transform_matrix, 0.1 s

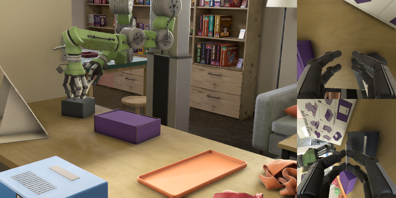R 452 53 911, 77 43 -47, -41 -23 -88, 0, tips 19 -6 146, 18 5 145, -18 5 145, -18 -7 146. L 596 204 885, -1 0 -100, 17 -98 0, 23, tips 19 20 147, 18 -19 147, -18 -20 147, -18 20 147. Base. Camera 1376 1703 1283, -60 -76 -24, -79 62 2
right matrix: 0.483 -0.415 0.771 0.452 -0.875 -0.228 0.427 0.053 -0.002 -0.881 -0.473 0.911; gripper: 0.000; thumb: 0.019 -0.006 0.146; index: 0.018 0.005 0.145; middle: -0.018 0.005 0.145; ring: -0.018 -0.007 0.146
left matrix: 0.985 0.175 -0.007 0.596 0.175 -0.985 -0.002 0.204 -0.007 0.001 -1.000 0.885; gripper: 0.023; thumb: 0.019 0.020 0.147; index: 0.018 -0.019 0.147; middle: -0.018 -0.020 0.147; ring: -0.018 0.020 0.147
base: 0.000 0.000 0.000

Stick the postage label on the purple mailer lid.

right matrix: 0.421 -0.424 0.802 0.474 -0.907 -0.195 0.374 0.056 -0.002 -0.885 -0.466 0.921; thumb: 0.019 0.003 0.142; index: 0.018 -0.007 0.139; middle: -0.018 -0.009 0.139; ring: -0.018 0.009 0.139
left matrix: 0.985 0.175 -0.006 0.596 0.175 -0.985 -0.002 0.204 -0.006 0.001 -1.000 0.885; index: 0.018 -0.020 0.147
